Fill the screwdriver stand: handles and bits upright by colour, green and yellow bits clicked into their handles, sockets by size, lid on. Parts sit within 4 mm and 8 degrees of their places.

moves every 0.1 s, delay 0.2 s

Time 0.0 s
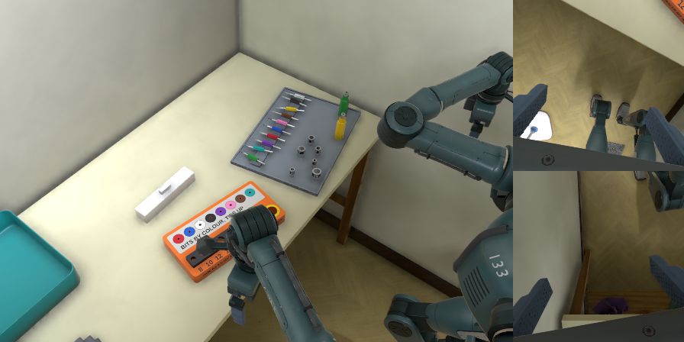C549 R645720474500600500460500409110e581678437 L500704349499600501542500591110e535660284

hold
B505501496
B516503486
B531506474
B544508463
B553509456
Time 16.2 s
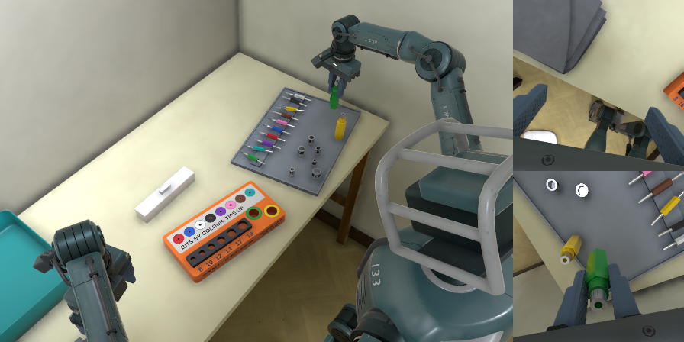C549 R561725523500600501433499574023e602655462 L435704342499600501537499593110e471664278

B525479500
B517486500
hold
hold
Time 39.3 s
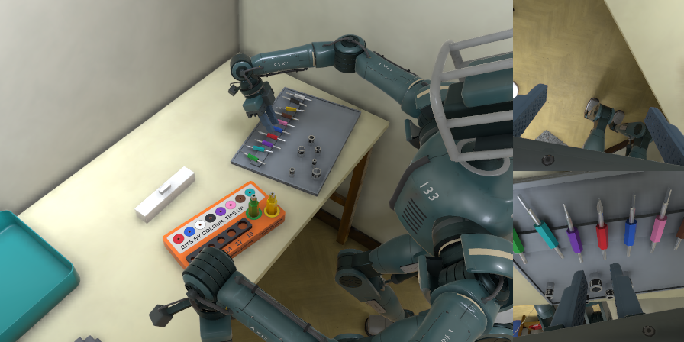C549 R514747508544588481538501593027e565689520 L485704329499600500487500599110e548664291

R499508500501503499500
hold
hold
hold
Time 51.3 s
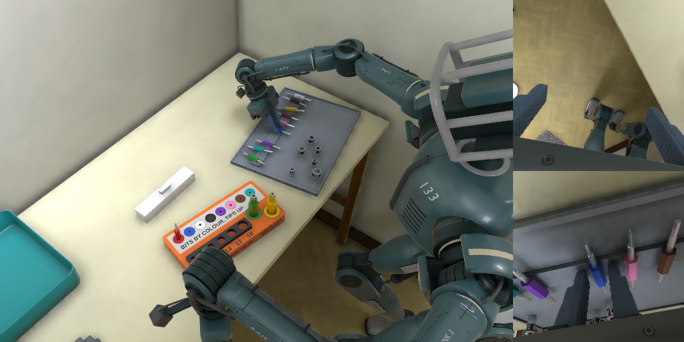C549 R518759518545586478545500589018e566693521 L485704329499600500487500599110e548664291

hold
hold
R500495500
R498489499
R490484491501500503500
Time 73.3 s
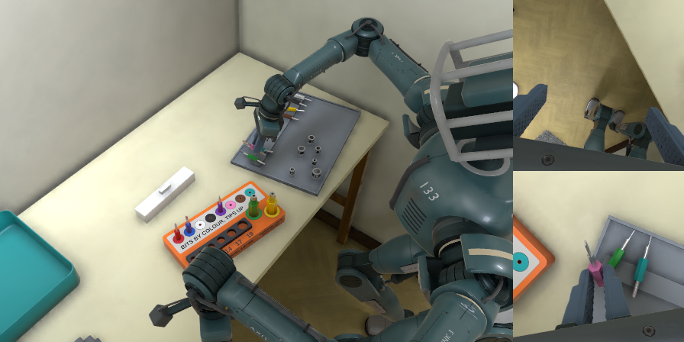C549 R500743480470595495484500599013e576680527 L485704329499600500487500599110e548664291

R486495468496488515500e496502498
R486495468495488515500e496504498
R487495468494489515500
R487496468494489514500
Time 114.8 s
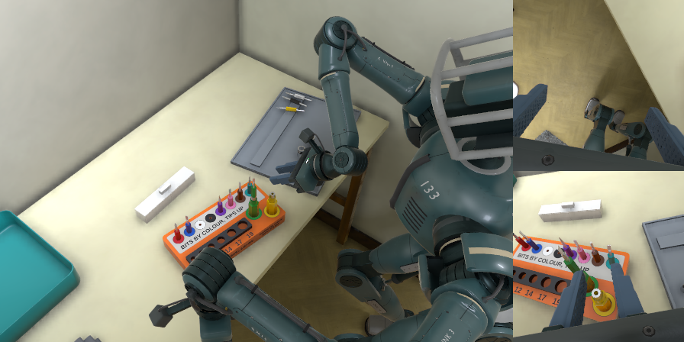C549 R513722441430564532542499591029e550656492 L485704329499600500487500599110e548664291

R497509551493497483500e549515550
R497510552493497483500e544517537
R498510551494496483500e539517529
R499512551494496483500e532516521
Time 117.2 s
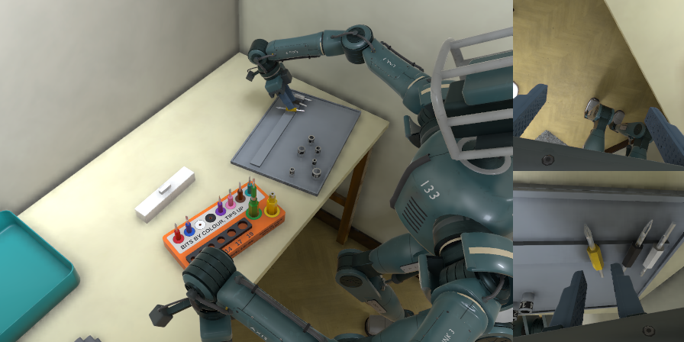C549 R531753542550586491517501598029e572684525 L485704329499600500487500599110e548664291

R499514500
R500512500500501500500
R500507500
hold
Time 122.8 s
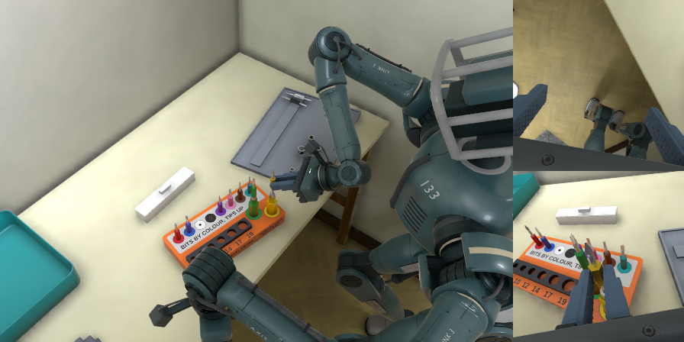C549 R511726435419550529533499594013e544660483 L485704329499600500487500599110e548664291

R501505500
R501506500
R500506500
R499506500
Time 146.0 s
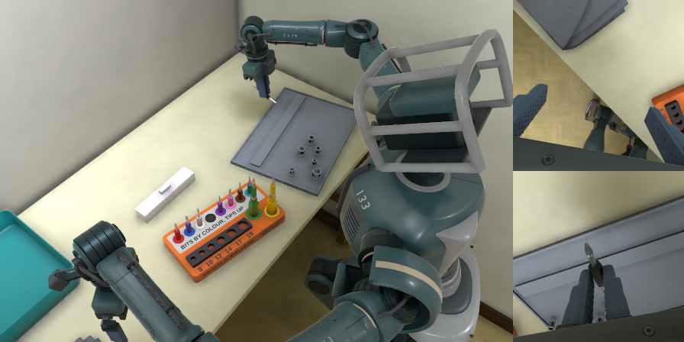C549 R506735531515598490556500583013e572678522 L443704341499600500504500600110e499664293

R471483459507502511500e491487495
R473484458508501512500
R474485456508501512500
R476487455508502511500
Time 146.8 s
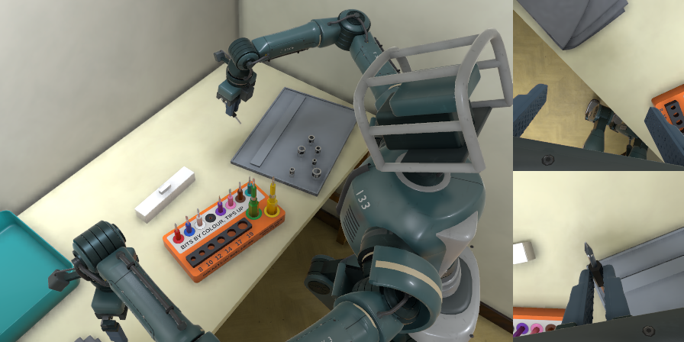C549 R482721494481597515560499580013e562668517 L443704341499600500504500600110e499664292

R485496451508502511500e470485477
R487499451508501511500e468487473
R489502450508501511500
R492505450509502511500
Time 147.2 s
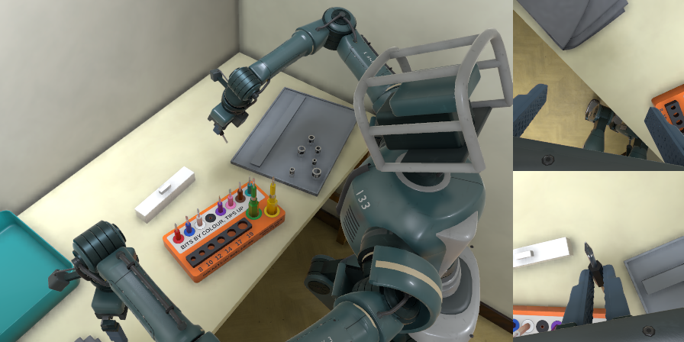C549 R475718473466590527562499579013e550662509 L443704341499600500504500600110e499664292

R493508451509502511500
R495512452509501511500
R497517454508501511500
R499525458508502511500e469509449
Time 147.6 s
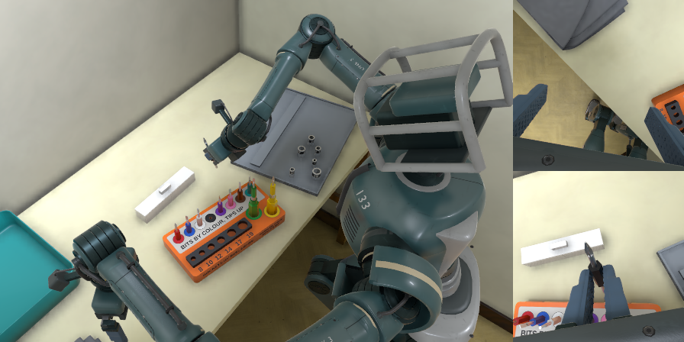C549 R471720451452578540563499577013e534659493 L443704341499600500504500600110e499664292

R499531464509502510500
R500533475509501510500
R500533486508501510500
R500525495506501508500
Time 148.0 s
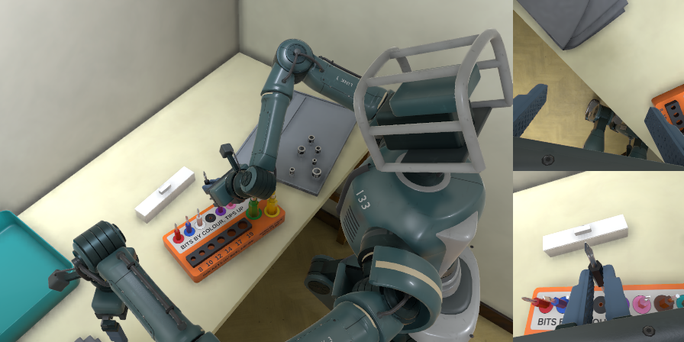C549 R470730433442563551565500576013e520663471 L443704340499600500504500600110e499664293

R500515499504501505500
R500507500
R500502500501500500500
hold
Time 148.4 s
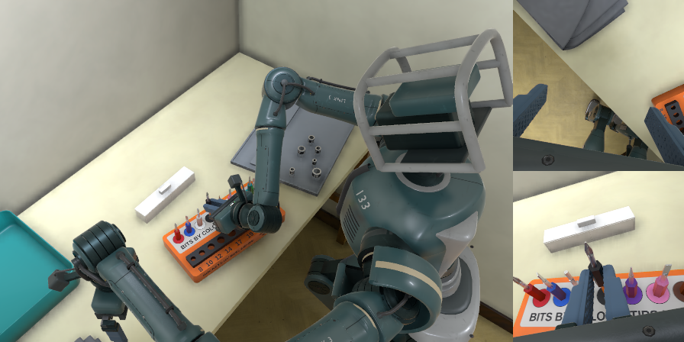C549 R470741429436551557567500575013e515672460 L443704341499600500504500600110e499664293

hold
R500501500
R501503501
R501505501500500501500
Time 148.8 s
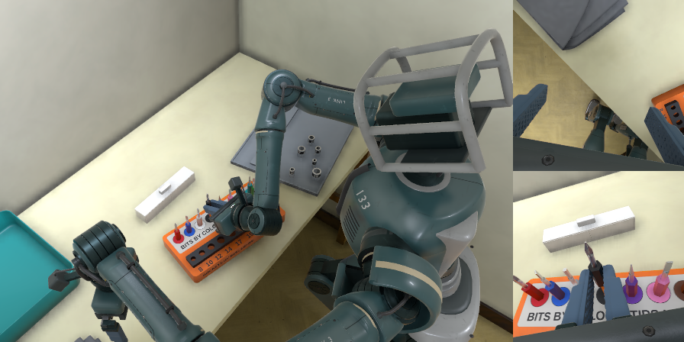C549 R470742429435550558566500575013e515672459 L443704341499600500504500600110e499664292

R500506500
R500506500
R500505500
R500505500
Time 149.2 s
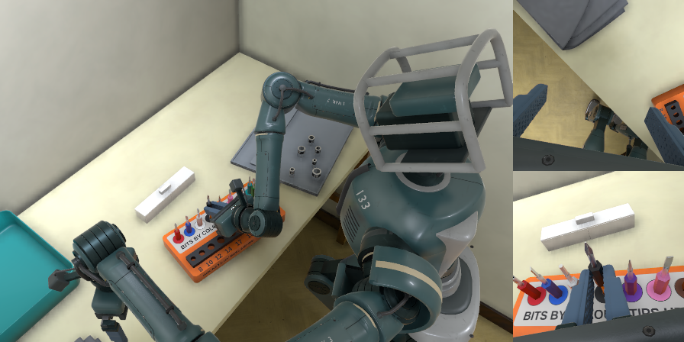C549 R471744429435550558567500575013e515674459 L443704341499600500504500600110e499664292

R500506500
R500506500
R500506500
R500505500
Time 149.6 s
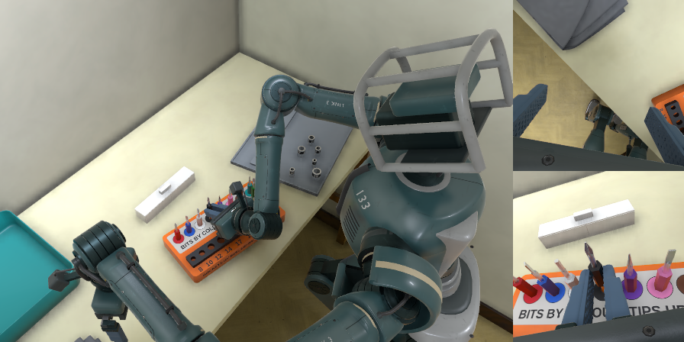C549 R471746429435549558567500575013e515675458 L443704341499600500504500600110e499664292

R500505500
R500505500
R500506500
R500506500
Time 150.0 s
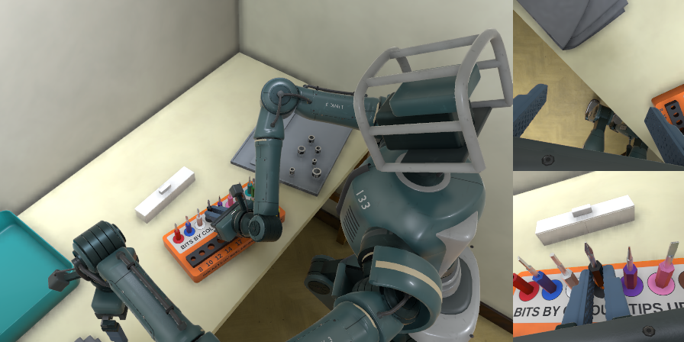C549 R471749429435550558567500575013e514677458 L443704341499600500504500600110e499664292

R500506500
R500504500500500500513
hold
hold
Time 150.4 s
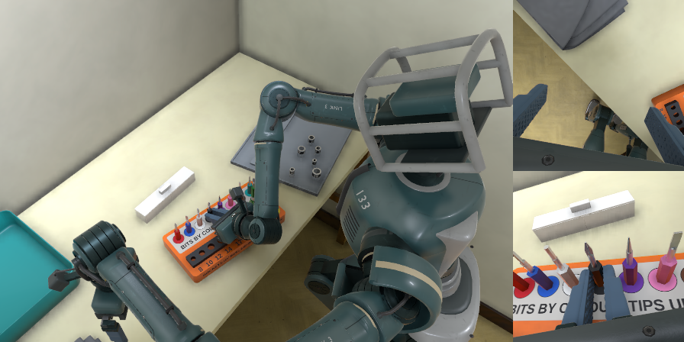C549 R471751429435549558567500575013e514679457 L443704341499600500504500600110e499664292

hold
hold
hold
hold
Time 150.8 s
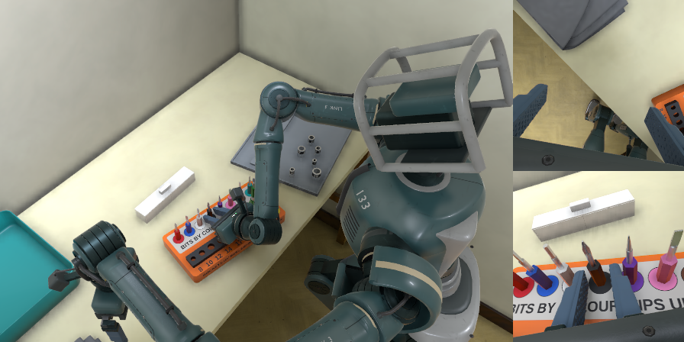C549 R471751429435550558566500575026e514679457 L443704341499600500504500600110e499664292

R506495494
R512488489
R515475486e501484493
R514463488e504474496
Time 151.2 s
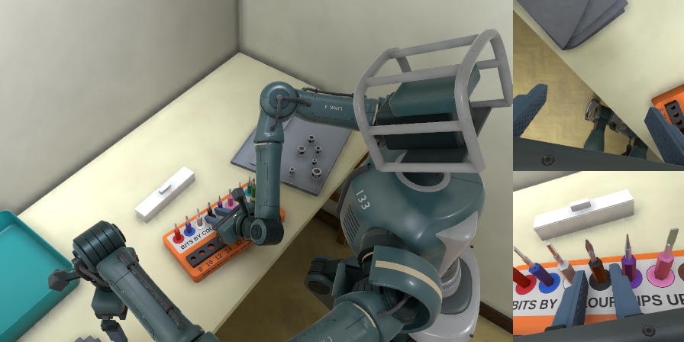C549 R472750427435550558566500575026e514679457 L443704341499600500504500600110e499664292

R510453495500501499500e507468505
R507450504499501498500e513457511
R513456518495503496500e520450521
R522466530491505494500e526456537
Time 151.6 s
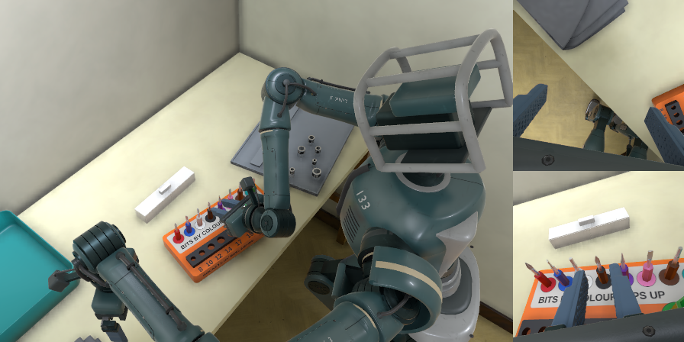C549 R478733424436551558567500574026e516669456 L443704340499600500504500600110e499664292

R528479539488506492500e529473552
R531489544487507490500e532488560
R532493545487508489500e536496563
R533494545487508490500e542501562
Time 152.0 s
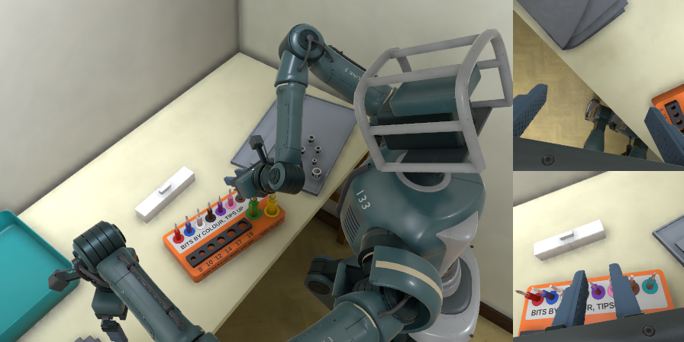C549 R488720438445564553572503569026e526651472 L443704340499600500504500600110e499664292

R533495545487508490500e549506559
R533494544487507490500e555511555
R531494542487507490500e558515548
R529494539488507490500
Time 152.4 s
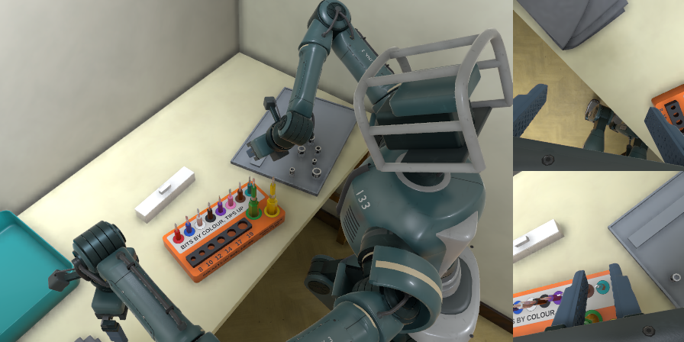C549 R502717457462582544580505560026e544651498 L443704341499600500504500600110e499664292

R522496530491505492500
R515497520494503495500
R507498510
R502499503500501499500
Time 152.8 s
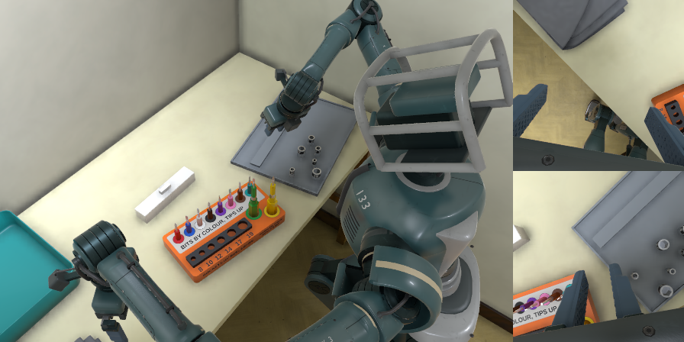C549 R513715472476592532585504553026e567659516 L443704341499600500504500600110e499664292

hold
hold
hold
B500503494
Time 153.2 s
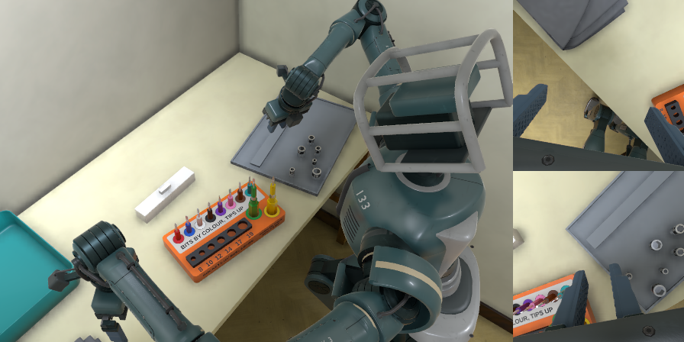C549 R514714474478592531585503552026e571660517 L443704340499600500504500600110e499664292

B502510483
B504518472
B506524462
B507528455
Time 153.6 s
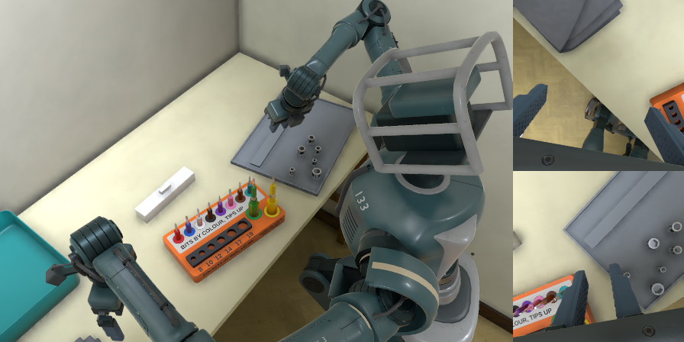C549 R516714474479592532587503549026e573660516 L440704343499600500507500600110e496664293

B507531450
B508532447
B508532448
B508530452
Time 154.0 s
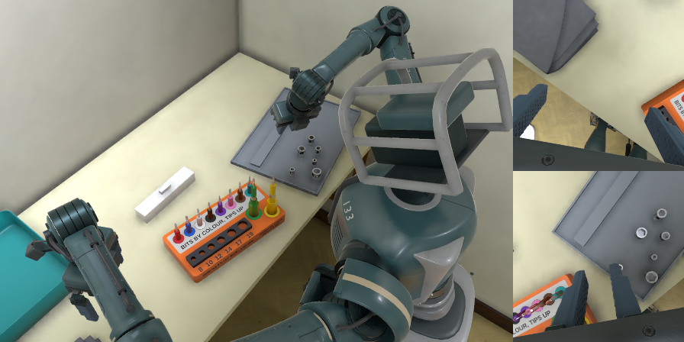C549 R521714472483592534593503536026e583660507 L428704353499600500521500598110e478664295

B506526458
B505520467
B503513477
B501506489
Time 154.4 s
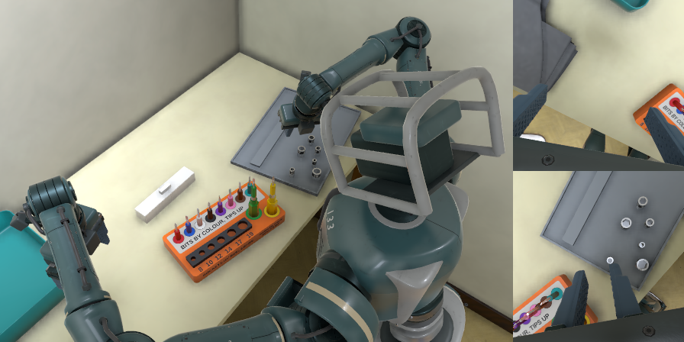C549 R526714469488592537597503523026e593660494 L418704364500600500534500594110e458664301

hold
hold
hold
hold
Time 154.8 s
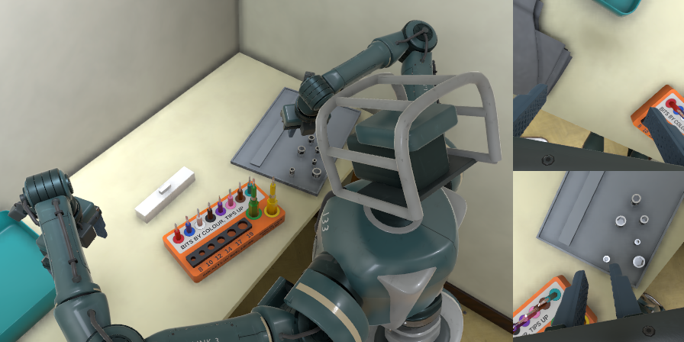C549 R528714469489592537598503520026e596660491 L416704367499600500537500593110e452664303

hold
R504501503499500500500
R509504507498501499500
R516513512496502499500
R521523515495503498500
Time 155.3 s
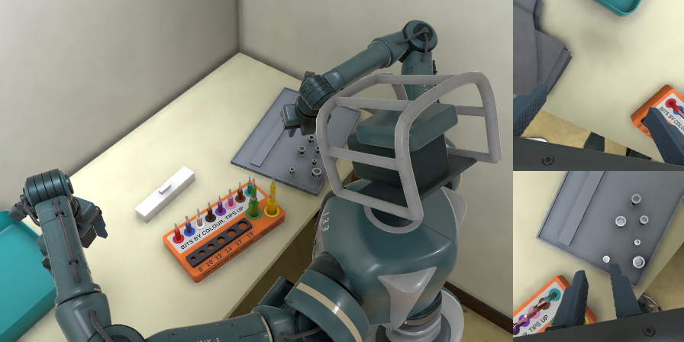C549 R528715469490593536598503520026e597661491 L416704367499600500537500593110e452664303

R522532516494503498500
R521538515494502498500
R519541513495502498500
R516542511495503498500
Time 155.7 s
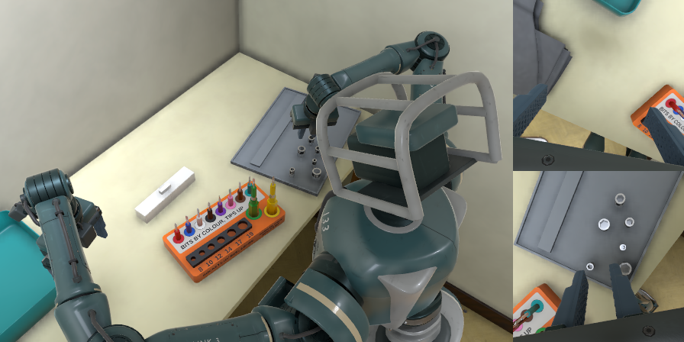C549 R536724475493595530599502516026e608670492 L416704367499600501537500593110e452664303

R512541508494503499500
R509537505494503499500e508510498
R505527502496502499500
R501515501498501500500
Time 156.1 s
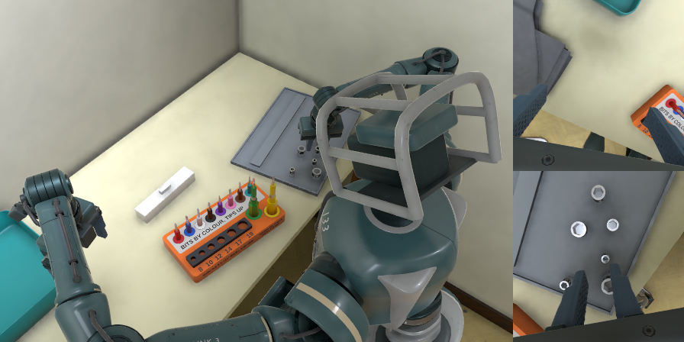C549 R543742480497598522599501512026e616680491 L416704367499600501537500593110e452664303

R500507500
R500502500
hold
hold
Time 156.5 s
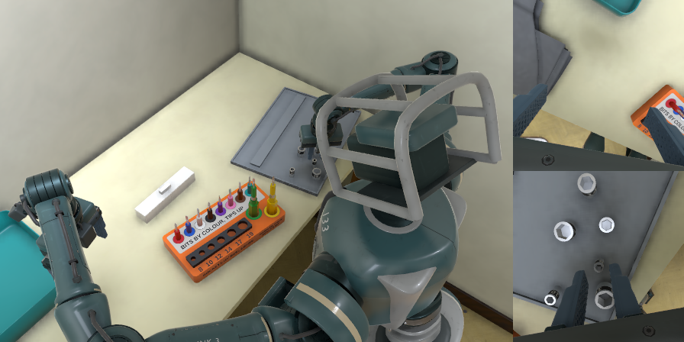C549 R545750481498598517599500510026e617681491 L416704367499600500537500593110e452664303

R500508501500501499500
R500515502
R500517501
R500515500
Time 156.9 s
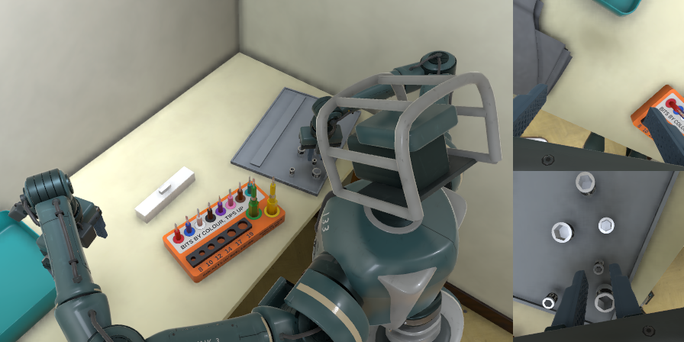C549 R545753481499598518600500509026e616682491 L416704367499600500537500593110e452664303

R500509500
R500503500
hold
R500500500500500500475
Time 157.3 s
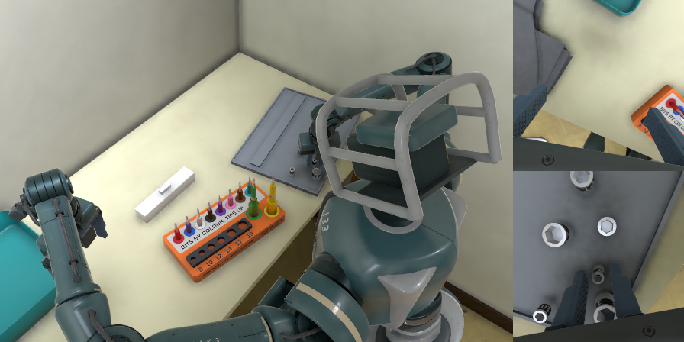C549 R545758481499598518600500509026e615683492 L416704367499600500537500593110e452664303

hold
hold
hold
hold
hold
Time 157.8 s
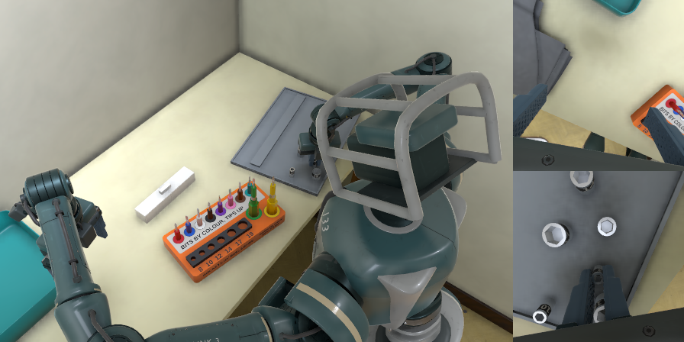C549 R545758481499598518600500509011e615683492 L416704367499600500537500593110e452664303

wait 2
R500495500
R499488499
R491479495500497500500
R481473491500494500500
